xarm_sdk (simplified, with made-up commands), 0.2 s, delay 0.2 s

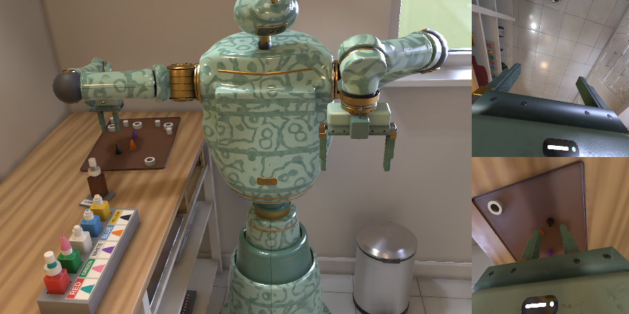R -120 -569 998, 1 -1 -100, 4 -100 1, 37. L 534 207 1240, 0 0 -100, 0 100 0, 110. Base. Camera 1401 111 1746, -86 -14 -49, -12 99 -6
right.set_servo_cartesian([-120.0, -568.9, 997.7, 179.7, -0.5, 2.2])
right.set_gripper_position(288)
left.set_servo_cartesian([534.0, 207.2, 1239.7, -179.9, -0.2, -180.0])
left.set_gripper_position(850)
base.move(0.0, 0.0, 0.0)

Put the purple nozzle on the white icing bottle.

right.set_servo_cartesian([-214.4, -551.7, 974.6, 179.7, -0.5, 2.2])
left.set_servo_cartesian([534.1, 207.3, 1239.7, -180.0, -0.2, -180.0])
